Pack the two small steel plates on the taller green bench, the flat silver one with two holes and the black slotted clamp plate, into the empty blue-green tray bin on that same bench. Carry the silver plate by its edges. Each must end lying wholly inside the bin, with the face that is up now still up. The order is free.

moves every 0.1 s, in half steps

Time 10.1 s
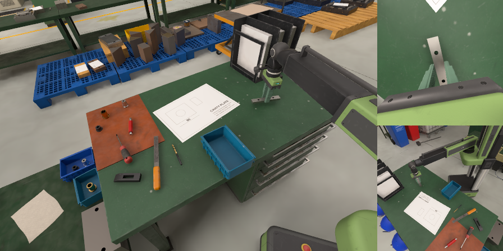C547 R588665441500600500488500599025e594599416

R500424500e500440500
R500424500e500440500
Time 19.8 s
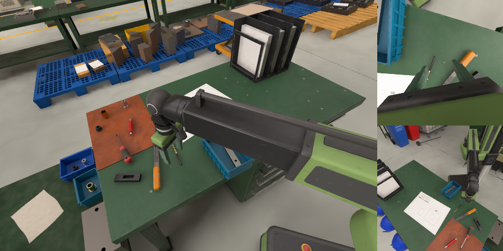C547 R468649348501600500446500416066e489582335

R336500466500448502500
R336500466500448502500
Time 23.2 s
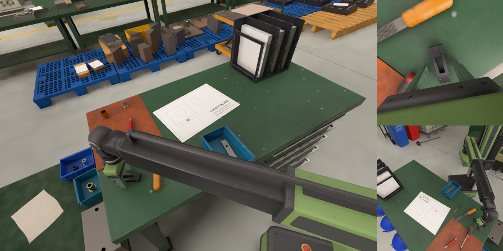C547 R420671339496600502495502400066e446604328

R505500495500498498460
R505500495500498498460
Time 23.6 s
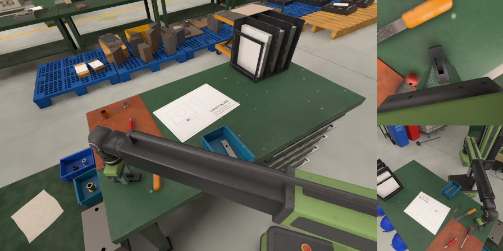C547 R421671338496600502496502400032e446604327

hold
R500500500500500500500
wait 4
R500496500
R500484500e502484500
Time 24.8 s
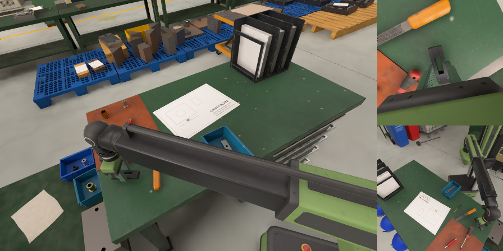C547 R421663338496600502496502400032e447598327

R500424500e502440500
R500424500e502440500
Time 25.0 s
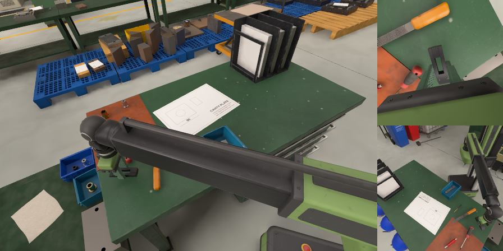C547 R421658338496600502496502400032e447593327

R500426500e502440500
R500432500e500440502
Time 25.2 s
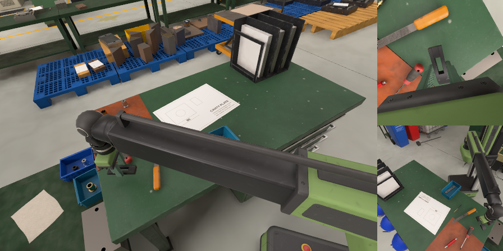C547 R421653338496600502496502400032e447588327

R500446500e500448502
hold
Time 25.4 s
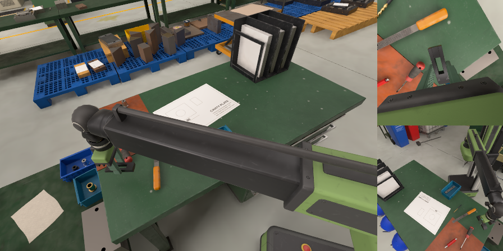C547 R421649338496600502496502400032e446583327

R502484502
hold
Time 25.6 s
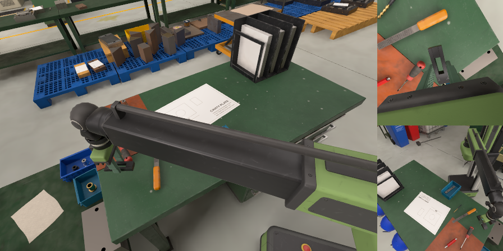C547 R421648338496600502496502400032e446581327

hold
R500498500
hold
R500498500
R515498503500504498500
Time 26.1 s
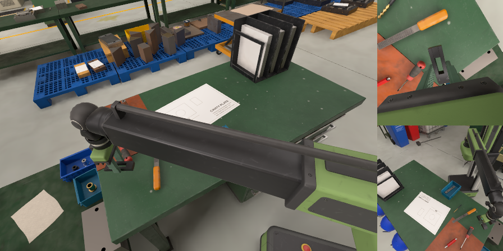C547 R421648338496600502496502400032e446581327

R535500508496510493500
R568500519496522493500
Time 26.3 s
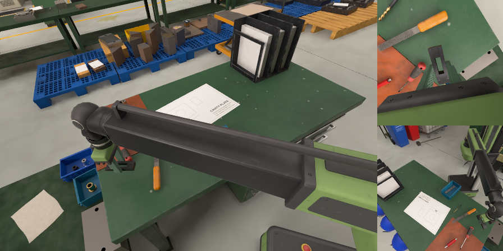C547 R422648338498600501494501400032e447581328

R599500529497532495500
R630498538500542498500
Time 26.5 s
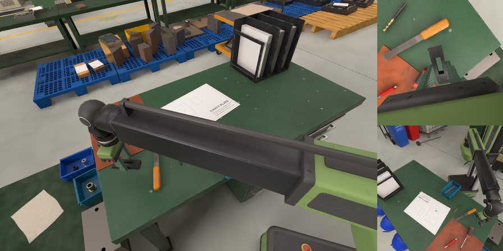C547 R429648340500600500487500401032e453581330

R649498542500548498500
R658498546500552498500
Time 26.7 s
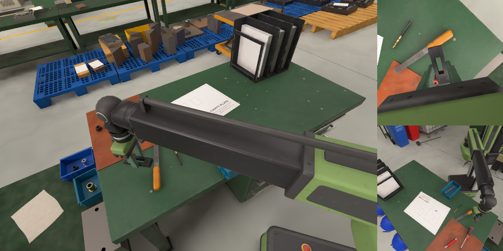C547 R441648343500600500474500403032e464581332

R663500547500552498500
R663500549500554500500
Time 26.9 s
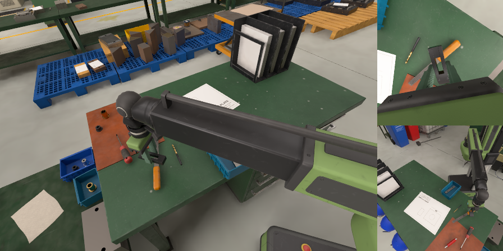C547 R454648347500600500460500408032e476581335

R665500549500554500500
R663500549500554500500
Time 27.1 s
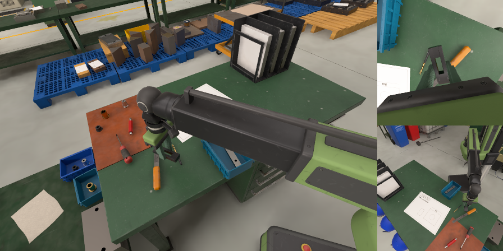C547 R467648351499600500446500416032e489581337

R663500547500554498500
R663500547500554498500
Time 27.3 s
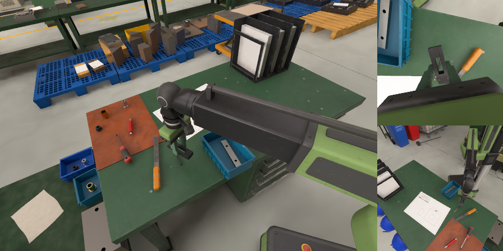C547 R480648354499600500434500425032e502581340

R663500547500552498500
R654500545500550498500
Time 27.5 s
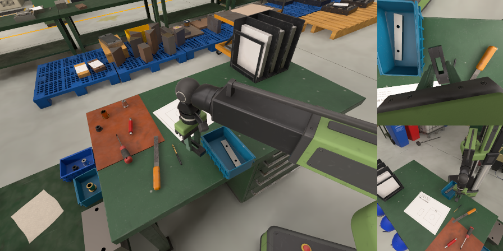C547 R493648358500600500424500435032e514581343

R638500540500544498500
R608500531500536498500
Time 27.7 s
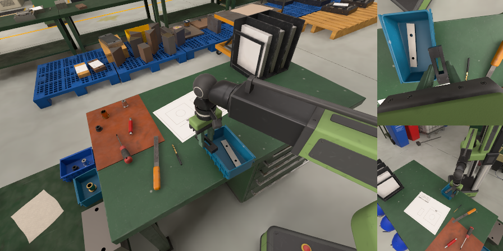C547 R506648361500600500416499446032e525581345

R577500523502526500500
R544500515
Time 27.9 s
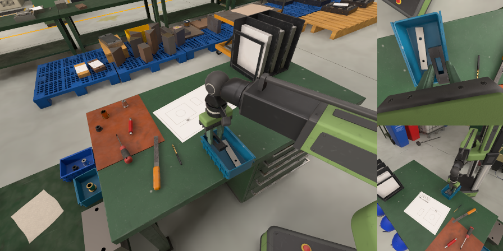C547 R513648363500600500411500454032e531581346

R522500507
R509500502500502500500
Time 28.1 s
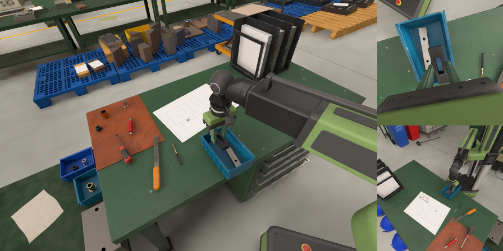C547 R516648364500600500410500456032e534581346

R502500502
hold
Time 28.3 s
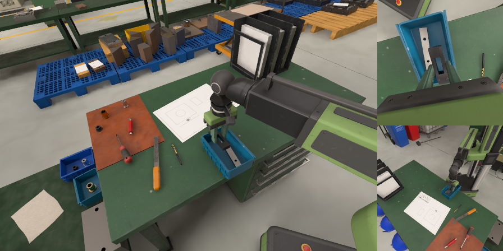C547 R516648364500600500410500456032e534581346

hold
hold
hold
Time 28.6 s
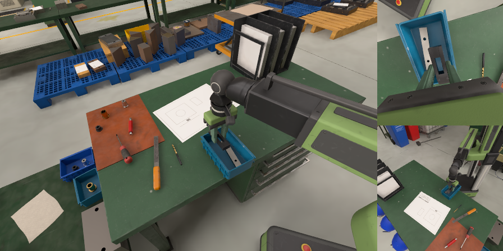C547 R516648364500600500410500456032e534581346

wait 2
R500502498
R500510498e498514500
R500528500e498528500
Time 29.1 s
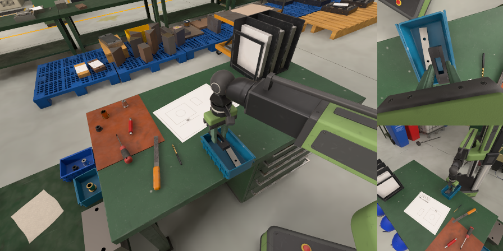C547 R516648364500600500410500456032e534581346

R500546500e498544500
R500564500e498556502
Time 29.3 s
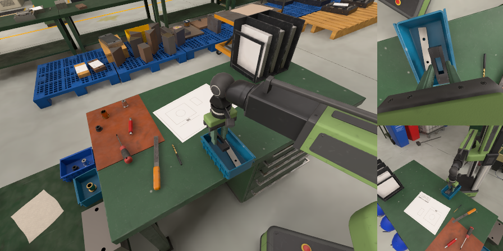C547 R516651364500600500410500456032e534584346

R500572500e498560500
R500570500e498560500
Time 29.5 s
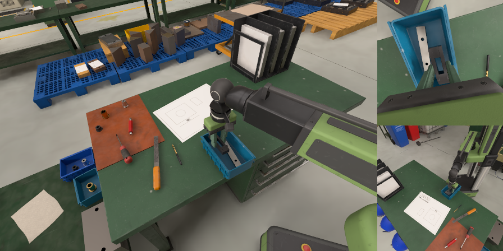C547 R516656364500600500410500456032e534589346

R500570500e498560500
R500570500e498560500
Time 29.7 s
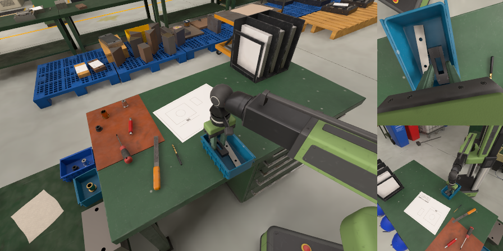C547 R516661364500600500410500456032e534594346

R500562500e498560500
R500546500e498550500
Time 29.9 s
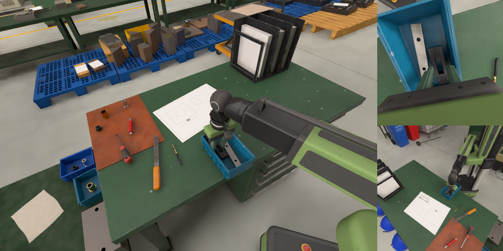C547 R516666364500600500410500456032e534599346

Re498530502
hold
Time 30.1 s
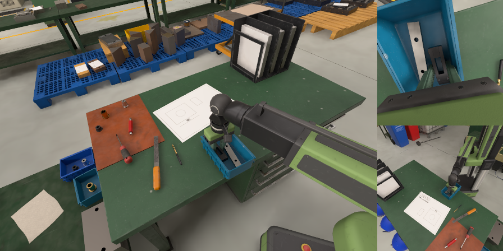C547 R516669364500600500410500456032e534602346

hold
hold
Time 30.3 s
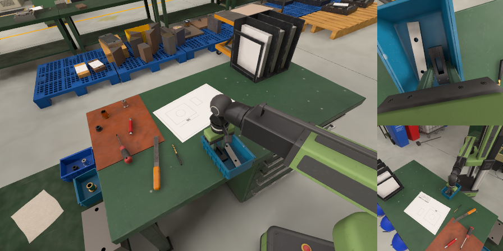C547 R516669364500600501410500456032e534602346

R500498500500500500500
hold
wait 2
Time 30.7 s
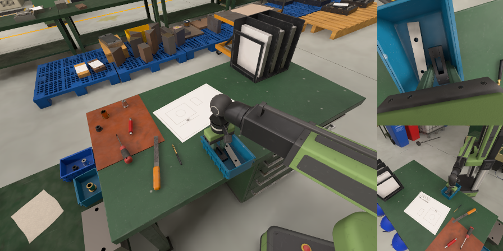C547 R516669364500600501410500456032e534602346

R500502500500500500510
R500502500500500500504
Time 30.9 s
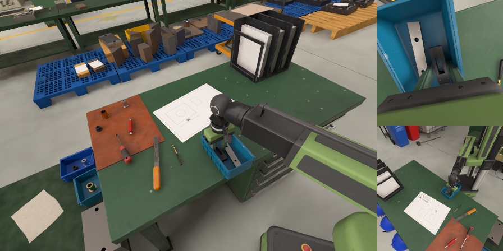C547 R516669364500600501410500456041e534602346

hold
hold
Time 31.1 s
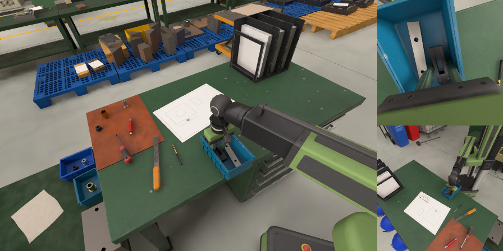C547 R516670364500600501410500456036e534603346

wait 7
R502498502498500498500
R500490502e499490504
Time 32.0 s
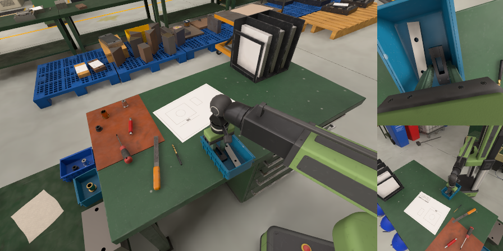C547 R516670364500600500410500456036e534603346

R500474500e498476502
R500456500500500500500e500458500
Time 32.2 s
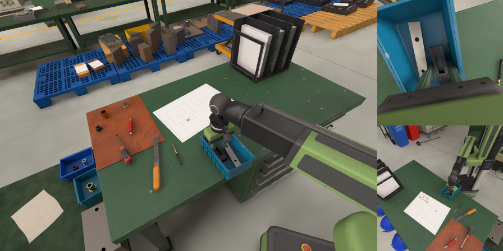C547 R516668364500600500410500456036e533601347

R500440500e502446498
R500426500e502440498
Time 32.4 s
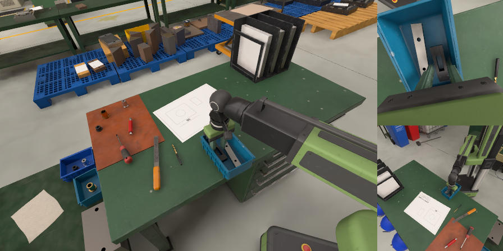C547 R516664364500600500410500456036e534597347

R500426500e502440498
R500426500e502440498
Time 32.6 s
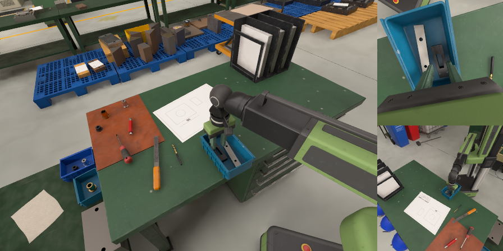C547 R516659364500600500410500456036e534592347

R500426500e502440500
R500428500e502440500
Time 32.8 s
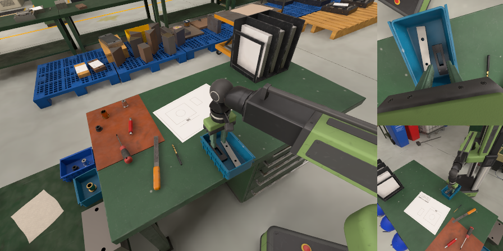C547 R516654364500600500410500456036e534587346

R500426500e502440500
R500426500e502440500
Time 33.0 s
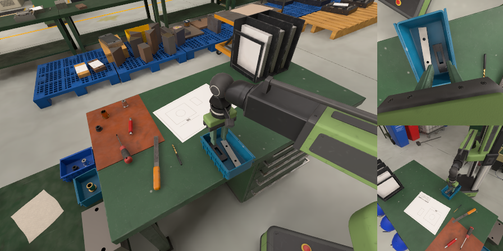C547 R516649364500600500410500456036e534582346

R500432500e502440500
R500444500e502444500
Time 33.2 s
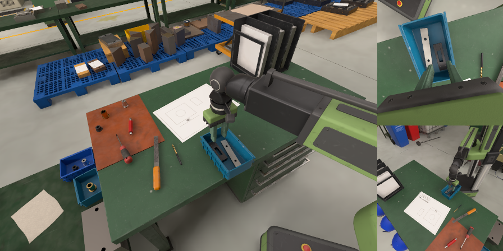C547 R516644364500600500410500456036e534577346

hold
hold
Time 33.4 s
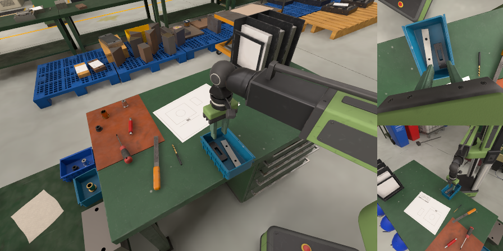C547 R516640364500600500410500456036e534573346

hold
hold
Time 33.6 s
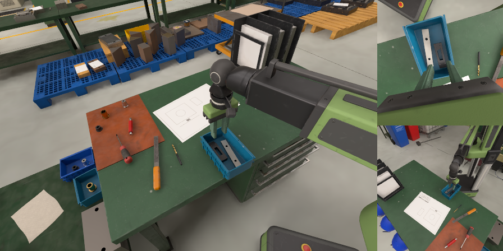C547 R516640364500600500410500456036e534573346

R500500502500500500540
R500500502500500500540
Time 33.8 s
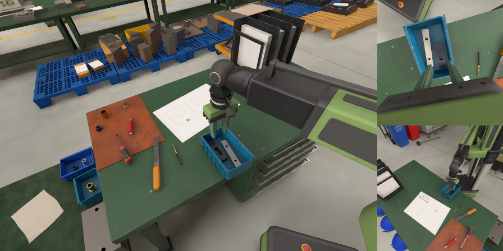C547 R516640364500600500410500456046e534573346

R500500502500500500540
R500500500500500500540
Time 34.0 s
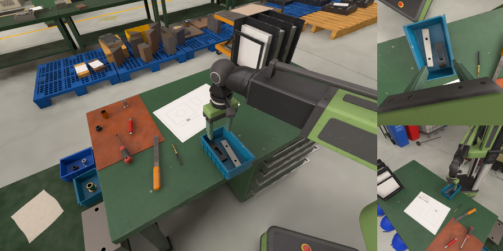C547 R516640364500600500410500456075e534573347

R500500500500500500540
R500500500500500500528
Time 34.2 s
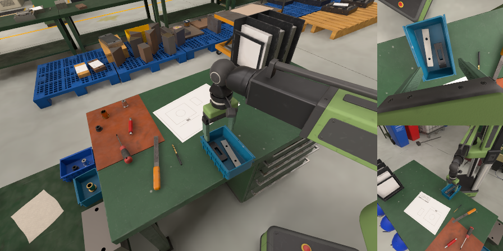C547 R516640364500600500410500456104e534573347

hold
hold
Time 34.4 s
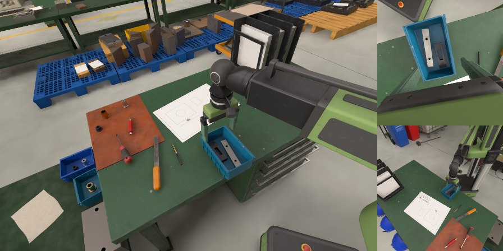C547 R516640364500600500410500456110e534573347

hold
hold
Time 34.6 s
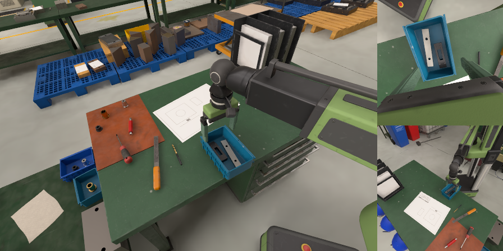C547 R516640364500600500410500456110e534573347

hold
hold
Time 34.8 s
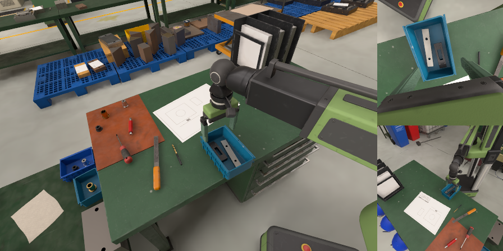C547 R516640364500600500410500456110e534573347

hold
hold
